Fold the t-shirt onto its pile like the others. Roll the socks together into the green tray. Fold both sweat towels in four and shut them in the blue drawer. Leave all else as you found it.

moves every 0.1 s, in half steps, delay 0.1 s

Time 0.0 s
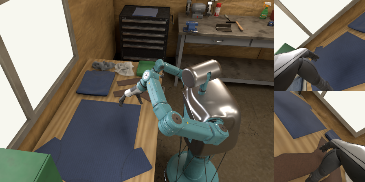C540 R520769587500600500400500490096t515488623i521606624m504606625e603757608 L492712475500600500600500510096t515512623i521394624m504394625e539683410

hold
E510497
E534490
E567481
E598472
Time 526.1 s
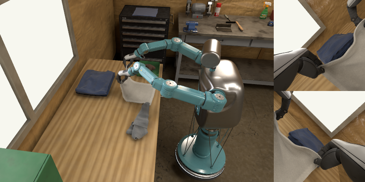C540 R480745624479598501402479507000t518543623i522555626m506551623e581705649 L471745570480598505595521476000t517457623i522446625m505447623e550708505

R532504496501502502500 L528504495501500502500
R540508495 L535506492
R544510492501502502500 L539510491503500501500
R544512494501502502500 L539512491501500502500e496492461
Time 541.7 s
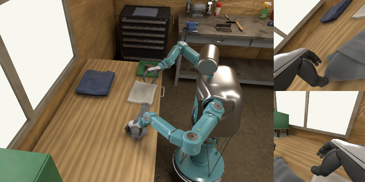C540 R522738563470579446404475516040t515520624i521574625m504574625e595713649 L497771468500600500595500469052t515487624i521419625m504419625e566712404

L504508505500480500500t500501500
L501508504500484500500
L503510501500488500500
L503512501500492500500
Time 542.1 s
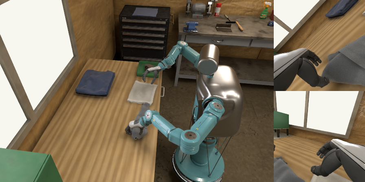C540 R522738563470579446404475516040t515520624i521574625m504574625e595713649 L497772469500600500599500483053t515488624i521419625m504419625e565712406

L500518500500494500500
L500524500500494500500
L500528500500496500500
L500530500500496500500
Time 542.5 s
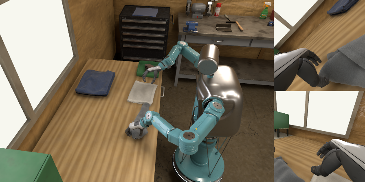C540 R522738562470579446404475516040t515520624i521574625m504574625e595713649 L498777469500600500599500488053t515488624i521419625m504419625e564713407

L500528500
L500526500
L500518500
L500512500
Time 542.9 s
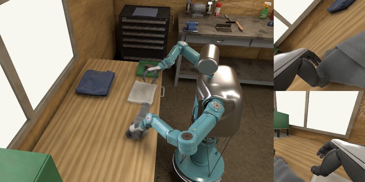C540 R522738562470579446404475516040t515520624i521574625m504574625e595713649 L498782469500600500599500489053t515488624i521419625m504419625e563716407

hold
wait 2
Lt500497500i500502500m501501500
Lt500487499i499508499m501504499
Lt500496500i500502500m500501500
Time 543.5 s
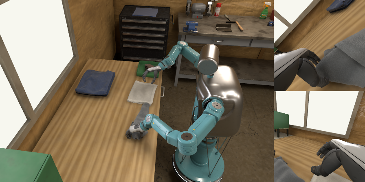C540 R522738562470579446404475516040t515520624i521574625m504574625e595713649 L498783469500600500599500489053t515487624i521420625m504420625e563716407

Lt501487498i500508499m500506499
Lt502475494i500517497m500511498
Lt503467490i499523495m500514497
Lt503470489i499521494m500514497
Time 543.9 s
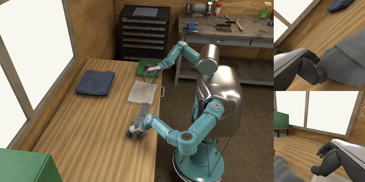C540 R522738562470579446404475516040t515520624i521574625m504574625e595713649 L498783469500600500599500489028t516471622i521430624m504427624e563716407

Lt501485494i499513496m500510498
Lt501491497i500510498m500505500
Lt500497500i500507499m500502501
Lt500493498i500510498m500504500
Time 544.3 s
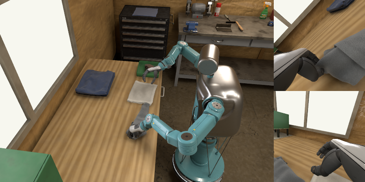C540 R522738562470579446404475516040t515520624i521574625m504574625e595713649 L498783469500600500599500489006t517459620i521439624m504438623e563716407

Lt500495499i500508498m500504500
Lt501486494i500514495m500507498
Lt501483493i500516495m500508498
Lt502475488i499521492m501510496
Lt503473486i498522490m501510496
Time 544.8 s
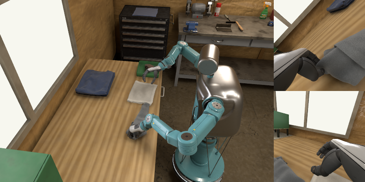C540 R522738562470579446404475516040t515520624i521574625m504574625e595713649 L498783469500600500599500489004t517459621i521440624m504441624e563716407

Lt503471485i498523489m501511495
hold
Lt501470484i493522490m500512495
Li497524489
